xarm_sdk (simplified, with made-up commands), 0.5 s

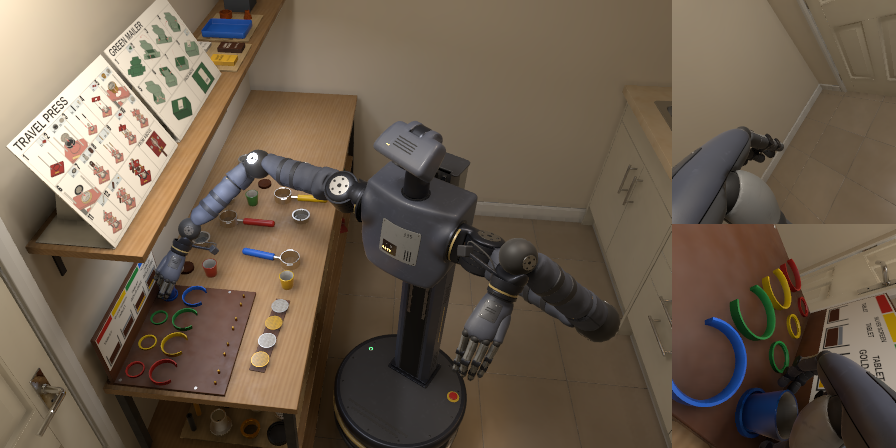R 472 -673 56, 23 -41 -88, 87 50 0, 61, tips 15 9 124, 24 84 125, 6 85 126, -10 41 62, -22 40 57. L 420 350 485, 0 0 -100, -100 0 0, 96, tips 15 12 123, 21 -106 124, 4 -106 125, -13 -107 122, -28 -104 102. Base. Camera 1136 538 1440, -60 -45 -66, -59 81 -1
right.set_servo_cartesian([472.1, -672.9, 55.7, -179.9, 28.2, 120.0])
right.set_gripper_position(539)
right.move_thumb(15.0, 8.6, 124.3)
right.move_index(23.8, 84.4, 125.0)
right.move_middle(6.2, 84.5, 125.7)
right.move_ring(-9.7, 40.6, 62.4)
right.move_little(-21.6, 39.7, 57.3)
left.set_servo_cartesian([420.1, 350.2, 485.1, 180.0, 0.0, -90.0])
left.set_gripper_position(850)
left.move_thumb(15.1, 12.0, 123.1)
left.move_index(21.1, -105.7, 124.2)
left.move_middle(4.0, -106.2, 125.3)
left.move_ring(-12.5, -106.9, 121.5)
left.move_little(-28.1, -104.4, 102.2)
base.move(0.0, 0.0, 0.0)

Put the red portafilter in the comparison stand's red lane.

right.set_servo_cartesian([452.6, -669.2, 88.4, -180.0, 26.7, 120.0])
right.set_gripper_position(540)
right.move_thumb(14.5, 8.4, 124.3)
right.move_index(23.7, 84.7, 125.0)
right.move_middle(6.1, 85.3, 125.6)
right.move_ring(-9.8, 40.6, 65.7)
right.move_little(-21.4, 39.5, 58.9)
